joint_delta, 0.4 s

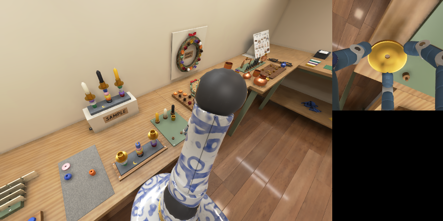R joints 70 16 17 124 -7 41 -50, 269 -298 58, 1 -1 -100, 100 3 1, 51, tips 0 -33 146, 29 16 146, -29 17 146. Torso joints 434. Base. Camera 6 101 683, 58 -43 -69, -60 -80 0

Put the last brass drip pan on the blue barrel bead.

R469395553538541564433485t500507498i493495498m508495498 B500500500
